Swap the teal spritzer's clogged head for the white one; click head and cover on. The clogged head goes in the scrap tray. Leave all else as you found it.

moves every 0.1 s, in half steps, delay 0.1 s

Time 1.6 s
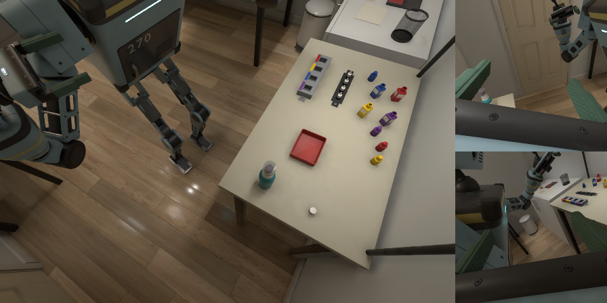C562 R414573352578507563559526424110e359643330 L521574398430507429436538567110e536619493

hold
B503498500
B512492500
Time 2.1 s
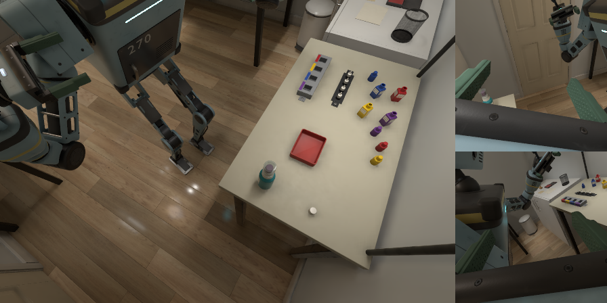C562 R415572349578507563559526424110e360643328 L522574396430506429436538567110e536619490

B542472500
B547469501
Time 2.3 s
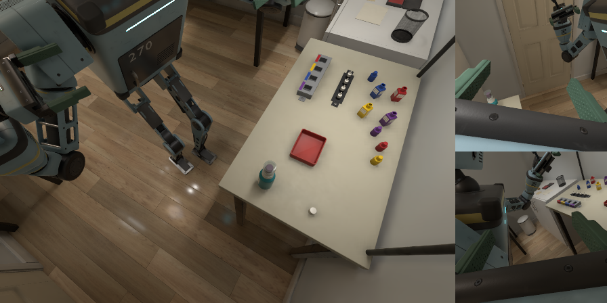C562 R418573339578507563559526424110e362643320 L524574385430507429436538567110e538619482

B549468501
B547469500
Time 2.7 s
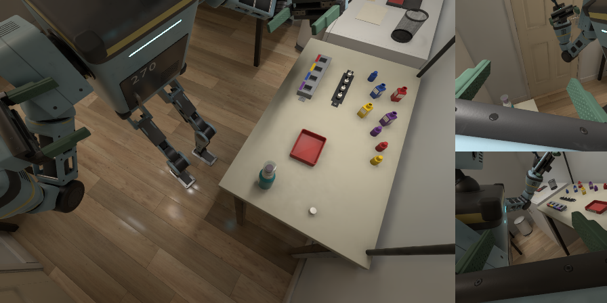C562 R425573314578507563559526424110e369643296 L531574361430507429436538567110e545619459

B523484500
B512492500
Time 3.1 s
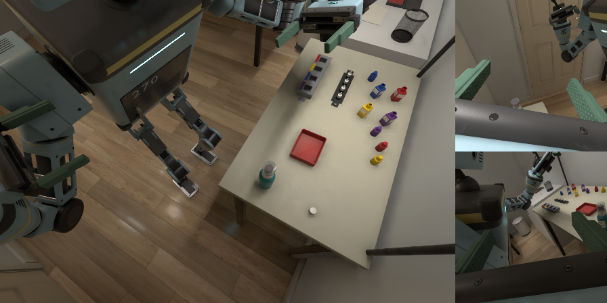C562 R427573304577507563559526424110e373643283 L534574350430507429436538567110e548619446

hold
hold
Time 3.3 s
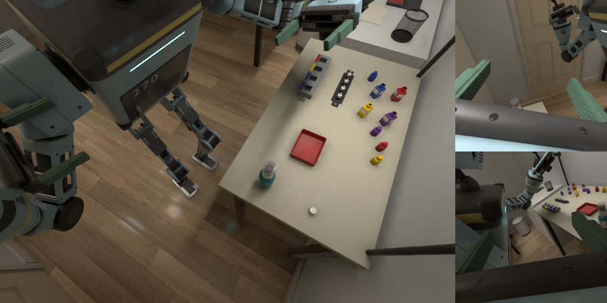C562 R427573305577507563559526424110e373643283 L534574352430507429436538567110e548619446

hold
hold
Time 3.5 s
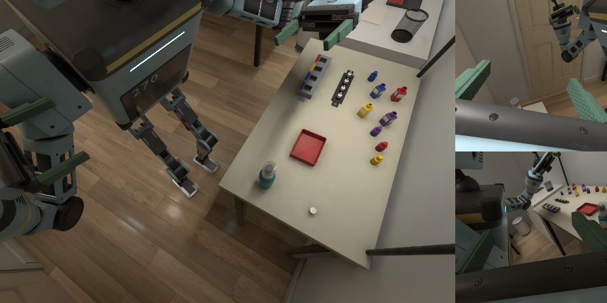C562 R427573305578507563559526424110e373643283 L534574352430507429436538567110e548619446

hold
R518514493497500500500 L497510490505498496497
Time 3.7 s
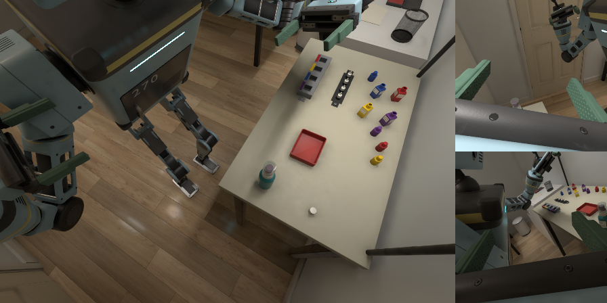C562 R427573305578507563559526424110e373643283 L534574352430507429436538567110e548619446

R541530486494502501495 L493520477512496494492
R563548483493502502500 L491530463520494493500
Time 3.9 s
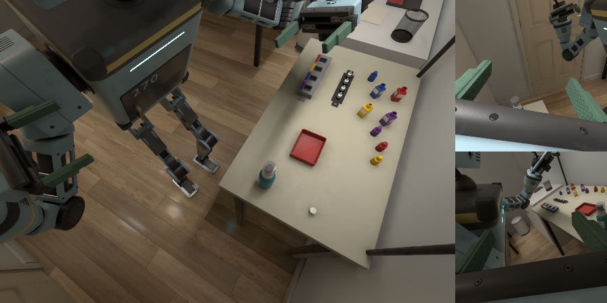C562 R430575304578508563559525423110e373644283 L533575350431510429436537567102e549618446

R578562484490504503495 L488540453526494489494
R585568484489504504500 L486544449527492488500
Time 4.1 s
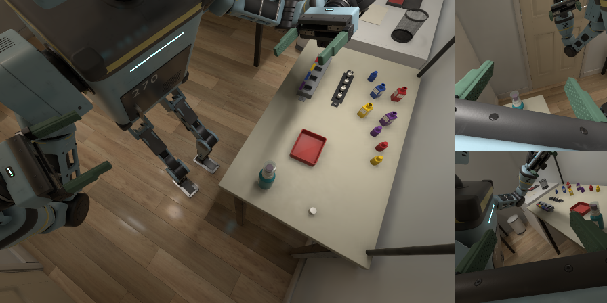C562 R437580302578510562559523422102e375646285 L532579345433518428436533569096e550616445

R586568483488504503496 L486546449527492488495
R586570483488506503500e532522524 L486546449528492486500
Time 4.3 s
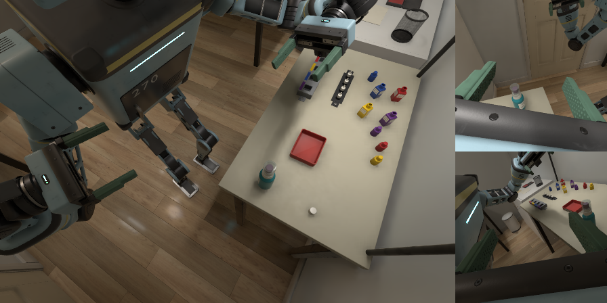C562 R447587301578513561557521421098e378649288 L531584340436528429435529570091e552614441

R585572484486506505497e533520526 L486546449530490487494
R584572486486506505500 L486544449530490487500
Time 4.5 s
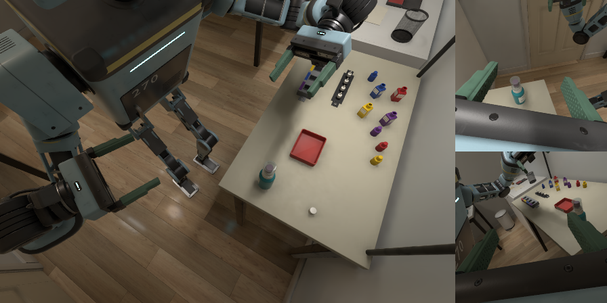C562 R456595299579516558556518419095e382651291 L529589334439539431435525571085e553612437

R585572487488506503497 L488544450528492486494
R584574489488504503500 L488544450528492486500
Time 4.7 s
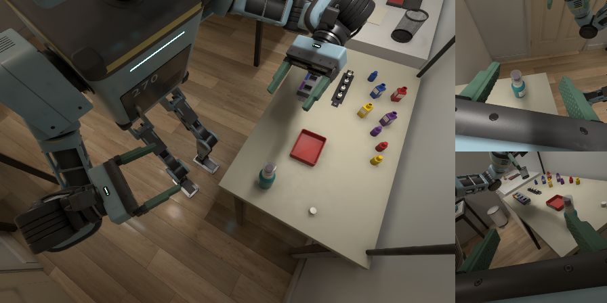C562 R465602298580520556554515417092e385653294 L527593329443549434433520572079e555609432

R584574492488504503496 L488544450528490489494
R583574493489504504500 L488544450527490488500
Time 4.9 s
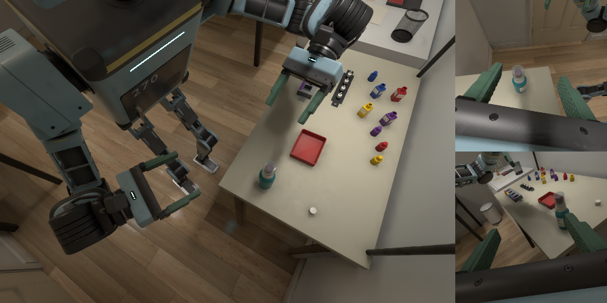C562 R474610297581523555553511416088e388655296 L526598323448558438432516572073e556607426

R583574493489504504497e534512521 L488544450528492486495
R581574496488506503500e537512524 L488542450528492486500
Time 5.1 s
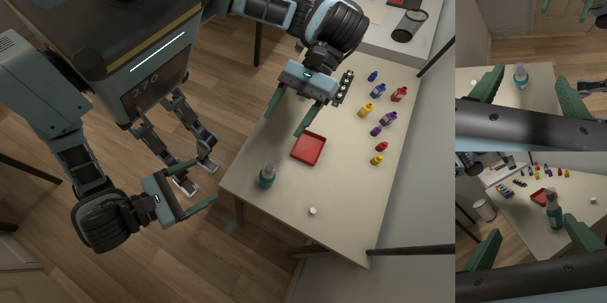C562 R483618296581526553552509415085e391656298 L525603318453567442430511570068e556605419

R580574498489506501496 L486542452530492487495
R578574500490504503500 L487540455527492488500
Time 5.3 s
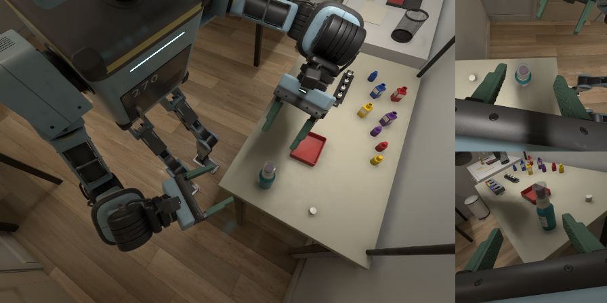C562 R492626296581529550551506414081e395657300 L523608312458575449428507569063e556602411

R573570500490504503500 L489534459524492488500
R557556501490504503500 L491528468519494492500
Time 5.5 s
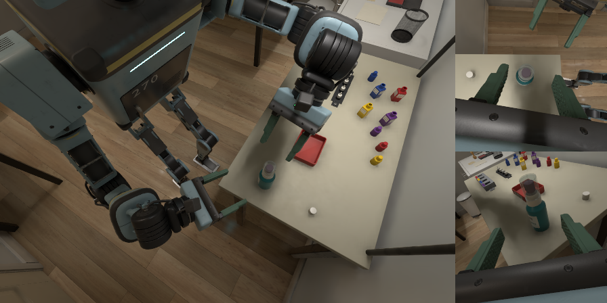C562 R500633296582531548550504413081e399658302 L522612307463582456427503568063e554600404

R539540502 L494518478512496494497
R524524501496502502500 L497510488507498498500
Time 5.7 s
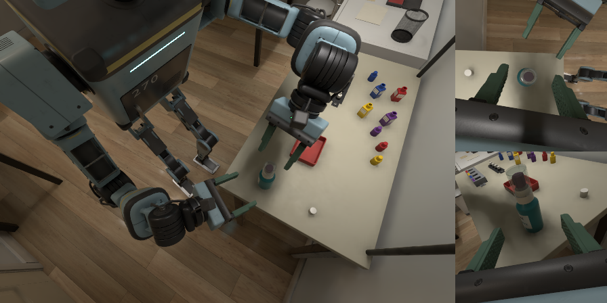C562 R506639297582533546549501413081e402658304 L521615304466585461425501567060e553598398

R513512500497502500500 L498506493504498498500
R506504499
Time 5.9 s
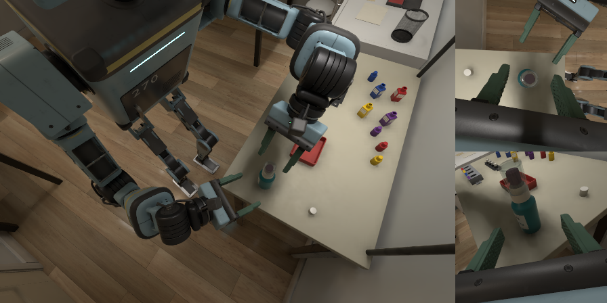C562 R508641297582534546549500413081e403658304 L521616303467587463425500566060e552597395

hold
L500500500
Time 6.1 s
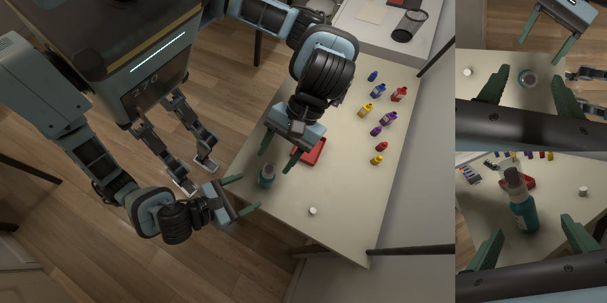C562 R509641297582534545548500412081e403658304 L520616303467587463425500566060e552597395

hold
R502502501500500500494 L500504500500500500496
R516508512e515502514 L499518502
R535518527500500500486 L499534502500500500492
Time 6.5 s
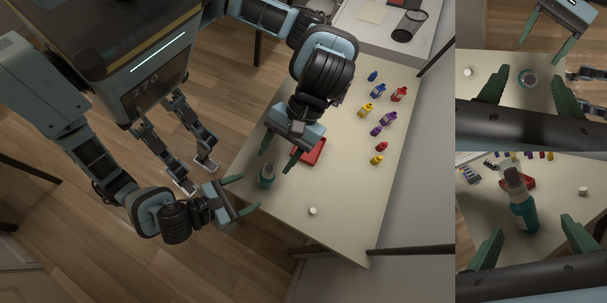C562 R509641297582534545548500412081e403658304 L520616303467587463425500566059e552597395

R554526541 L500548503
R562532547500500500496 L498554503
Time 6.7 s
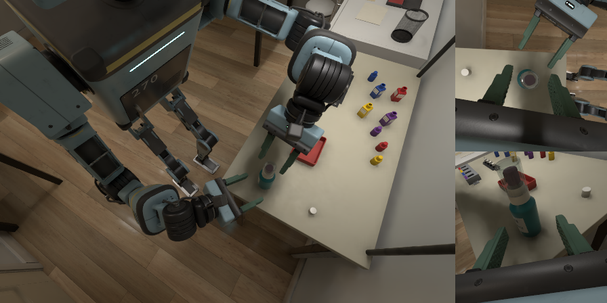C562 R512643300582534545548500412067e406658307 L520619303467587463425500566051e551599396

R554526541 L498546503
R538518529 L499530502500500500497
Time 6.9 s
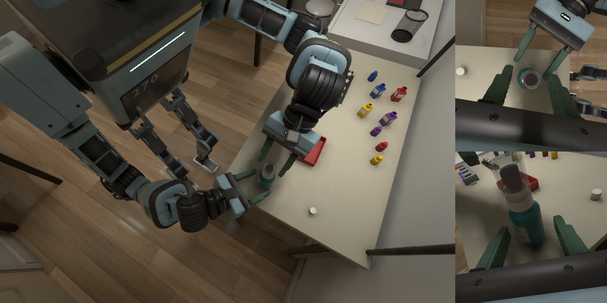C562 R519646305582534546548500412063e410659310 L520625303467587463425500566051e551603397

R521510516 L499516502
R510506507e509500512 L499512502
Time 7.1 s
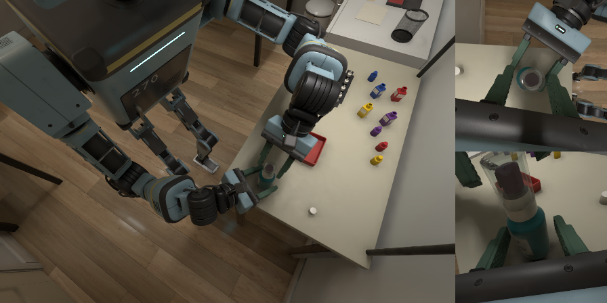C562 R523648308582534546548500413063e412659311 L520629303467587463425500566048e551605398

R505502504
hold
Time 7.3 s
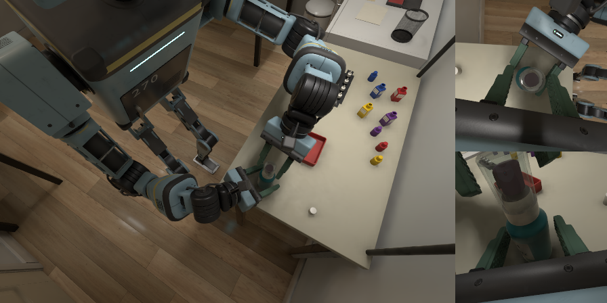C562 R525649309582534546548500412063e413659312 L520630304467587463425500566048e551605398

hold
R498500499500500500471
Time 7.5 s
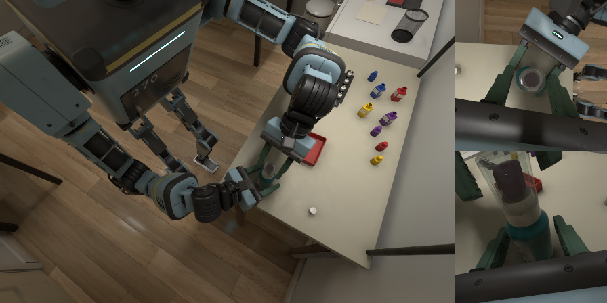C562 R525649309582534546548500412063e414659313 L520630304467587463425500566048e550605398

hold
hold
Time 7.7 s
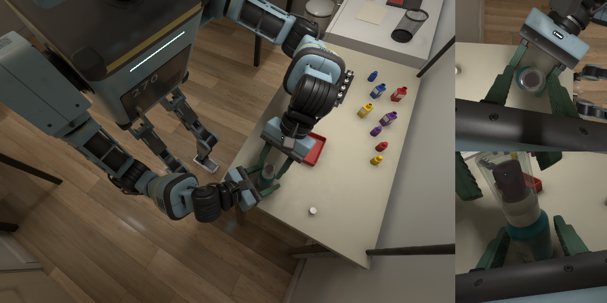C562 R525649309582534546548500412059e414659313 L520630304467587463425500566048e550605398

hold
R500502500
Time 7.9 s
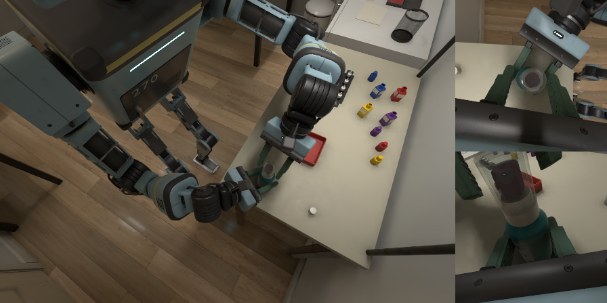C562 R525649309582534546548500412045e414659313 L520630304467587463425500566048e550605398

R500510500
R500518500
R500520500
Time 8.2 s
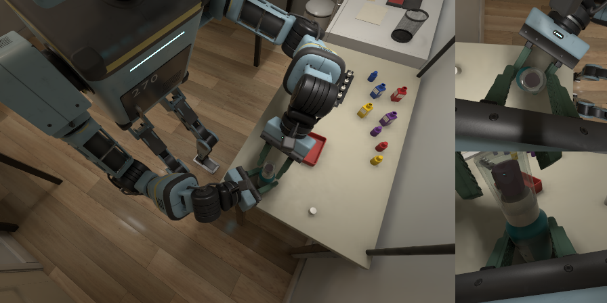C562 R525649309582534546548500412044e413659313 L520630304467587463425500566048e550605398

R500520500499500502500
hold
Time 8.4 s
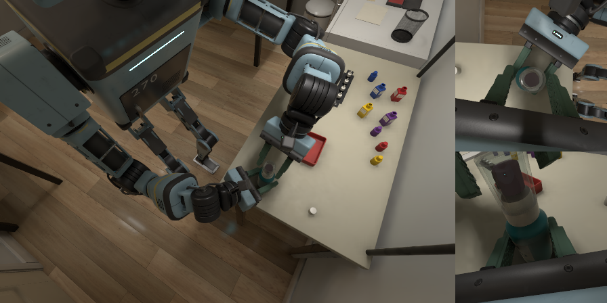C562 R525649309583533546548500412044e413658313 L520630304468587463425500566048e550605398

hold
L500502497
L500504497500500500477
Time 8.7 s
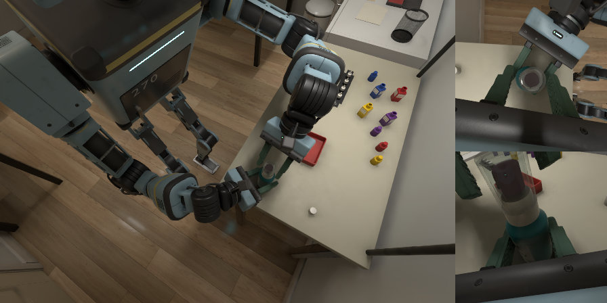C562 R525649309583533546548500412044e413659313 L520630304467587463425500566048e550605398

hold
hold
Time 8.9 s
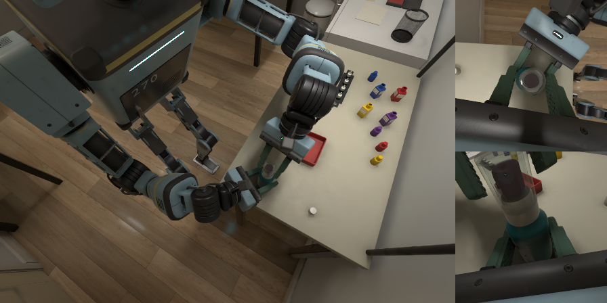C562 R525649309583533546548500412044e413659313 L519631304467587463425500566034e550606398

hold
hold
L503492500500500500492
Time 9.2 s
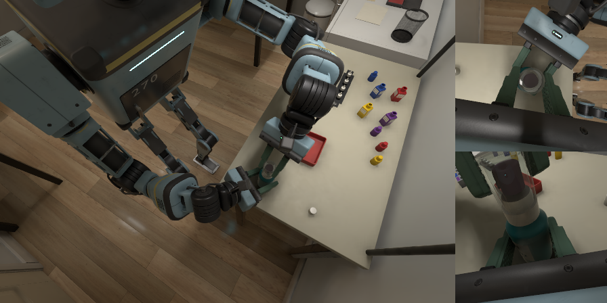C562 R525649309583533545548500412044e413659313 L519631304467587463425500566032e550606398

L503482500
L501468498
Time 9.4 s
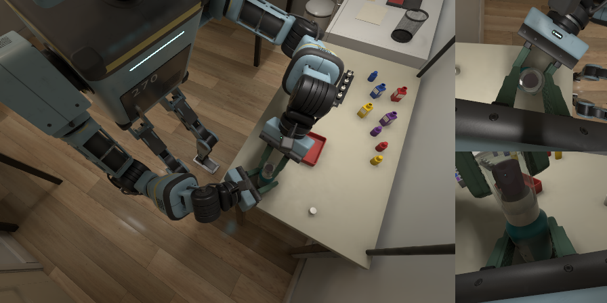C562 R525649309583533546548500412044e413659313 L519631304467587463425500566032e550606398

L501454498
L502456501
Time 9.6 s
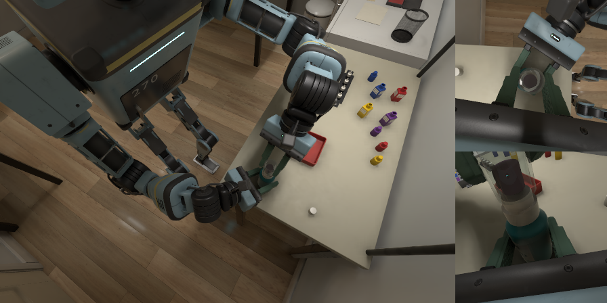C562 R525649309583532546548500412044e413659313 L519626304468587462425501566032e551605398

L501462498e505474494
L501474498
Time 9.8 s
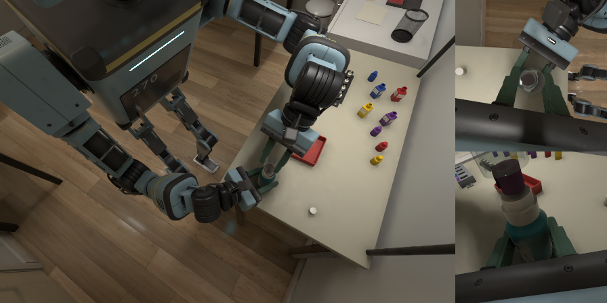C562 R525649309583533546548500412044e413659313 L519622304468587462425500566032e551602397

hold
hold
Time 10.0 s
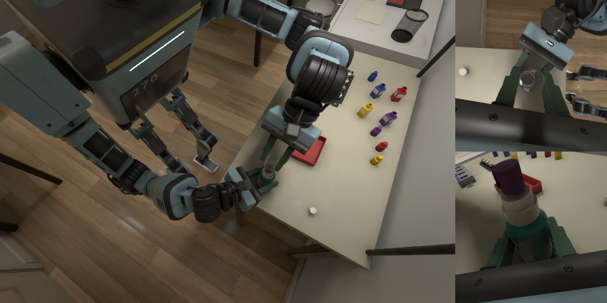C562 R525649309583533545548500412044e413659313 L519620304468587463425500566032e552599396

hold
hold
hold
L501502498
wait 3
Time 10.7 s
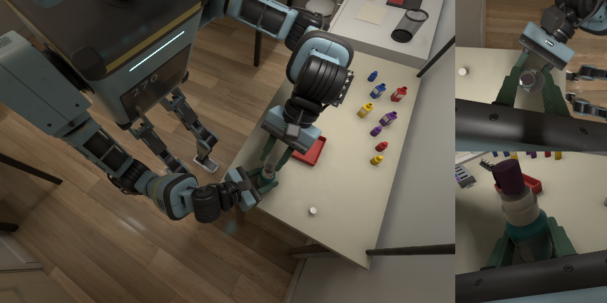C562 R525649309583533545548500412044e413659313 L519620304467587463425500566032e551599396

L519492505500498500500
L540486510500496500500
